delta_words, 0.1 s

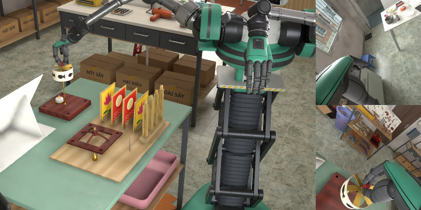R -416 810 1771, -2 100 2, -90 -3 43, 6, tips 15 37 125, 23 56 125, 7 58 126, -10 43 56, -22 42 51. L 302 573 1157, 0 100 0, 8 0 100, 96, tips 15 12 123, 21 -106 124, 4 -106 125, -13 -107 122, -28 -104 102. Base. Camera 1056, 2 50 87, 100 -3 0

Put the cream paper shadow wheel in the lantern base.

R right 1 down 2 near 1 tipaway 0 close 6t500517494i498492497m499490495r500500500l500500500 L right 1
